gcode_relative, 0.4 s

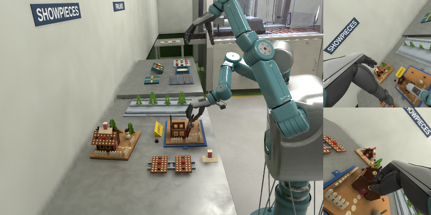R 544 -6 110, 36 9 -93, 89 27 37, 3, tips 16 38 124, 21 55 126, 5 56 125. L 496 9 525, 6 0 -100, -100 0 -6, 96, tips 15 12 123, 21 -106 124, 4 -106 125. Base. Camera 278 1209 711, 31 -87 -39, -95 -31 -6

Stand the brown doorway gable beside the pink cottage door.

T1 G91 G1 X13.6 Y4.2 Z3.1 A-2.1 B8.5 C-0.2 S0.0
